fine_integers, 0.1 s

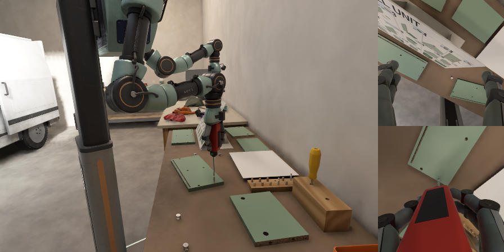R 276 -261 173, 2 1 -100, 94 34 2, 36, tips 0 -31 144, 12 20 147, -12 25 145. L 587 128 337, 0 0 -100, 0 -100 0, 126, tips 0 75 145, 12 -74 147, -12 -74 147. Base. Camera -211 -893 458, 50 83 -25, 85 -52 -4
27575,-26085,17264,18033,25617,284,3613,0,-3090,14426,1151,2001,14709,-1151,2464,14518,58731,12785,33690,31413,4,-16,12610,0,7514,14544,1152,-7408,14653,-1151,-7408,14653,0,0,0

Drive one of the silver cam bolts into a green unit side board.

27544,-26130,16660,18226,25478,364,2123,0,-30,13279,1152,-1087,13320,-1151,750,13933,58808,12696,33653,31423,5,-12,12610,0,7516,14543,1152,-7410,14652,-1151,-7410,14652,3,-1,0
